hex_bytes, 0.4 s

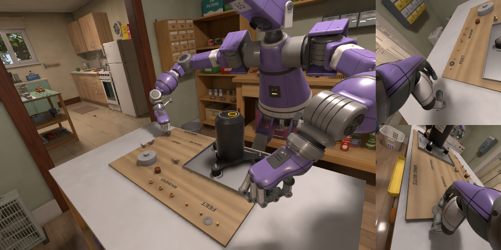R -168 449 938, 2 100 -5, 31 -5 -95, 10, tips 17 28 106, 18 62 108, 7 44 68, -10 40 60. L 131 343 315, 0 100 0, 100 0 9, 18, tips 17 -24 106, 17 -70 108, 6 -44 74, -10 -40 66. Base. Camera 454, -5 40 92, 99 13 0

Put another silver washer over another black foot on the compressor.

90B9FE6818217F8874EE28008008008008008008008007F38008127E8800800800800800800D0E800800800800800800800800800800800800800800800
